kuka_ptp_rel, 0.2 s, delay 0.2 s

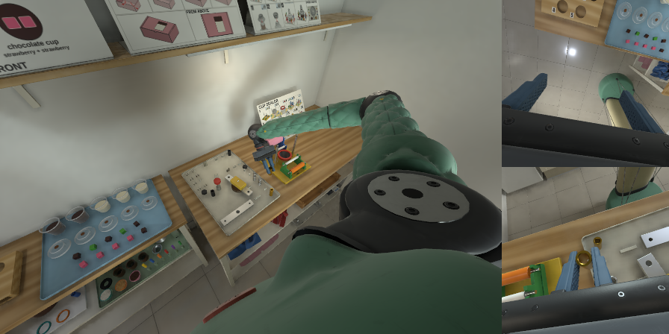R joints 68 69 -97 98 -79 98 34, 545 -506 144, -66 5 -75, 8 100 -1, 19. L joints -7 109 12 105 109 -90 18, 625 635 594, 0 0 -100, 0 -100 0, 110. Torso joints 851. Base. Head -38 47. Camera 124 -47 830, 54 -42 -73, -61 -79 0

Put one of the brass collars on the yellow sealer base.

R: PTP_REL {A1 0.07, A2 2.54, A3 1.89, A4 -4.27, A5 4.69, A6 -0.58, A7 3.12}
R: GRIP(0.5)
